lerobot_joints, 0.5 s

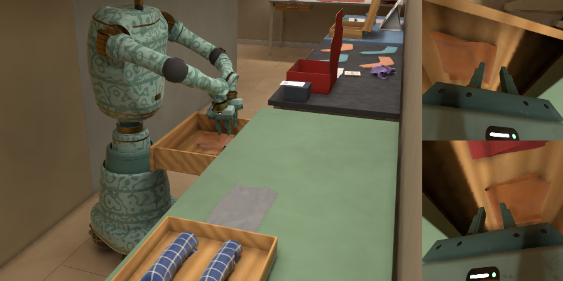R joints 87 15 -112 88 -123 64 151, 479 -18 758, 9 16 -98, -100 -1 -9, 33. L joints 64 27 -80 95 83 -88 1, 477 75 759, 9 -16 -98, 100 -1 10, 33. Torso joints 288. Base. Camera 1089 -1873 1512, -32 87 -38, 94 34 0
{"right_j1.pos": 87.3, "right_j2.pos": 15.3, "right_j3.pos": -112.2, "right_j4.pos": 88.1, "right_j5.pos": -122.9, "right_j6.pos": 63.8, "right_j7.pos": 151.2, "right_grip.pos": 30, "left_j1.pos": 64.0, "left_j2.pos": 27.4, "left_j3.pos": -80.3, "left_j4.pos": 94.5, "left_j5.pos": 83.4, "left_j6.pos": -88.5, "left_j7.pos": 0.7, "left_grip.pos": 30, "t1.pos": 288.0, "forward.pos": 0.0, "left.pos": 0.0, "turn_left.pos": 0.0}

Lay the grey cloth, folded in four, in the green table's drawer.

{"right_j1.pos": 89.7, "right_j2.pos": 16.7, "right_j3.pos": -111.6, "right_j4.pos": 92.0, "right_j5.pos": -122.1, "right_j6.pos": 66.3, "right_j7.pos": 151.7, "right_grip.pos": 34, "left_j1.pos": 65.9, "left_j2.pos": 28.3, "left_j3.pos": -80.1, "left_j4.pos": 97.6, "left_j5.pos": 86.8, "left_j6.pos": -91.3, "left_j7.pos": 3.5, "left_grip.pos": 33, "t1.pos": 288.0, "forward.pos": 0.0, "left.pos": -0.1, "turn_left.pos": 0.0}
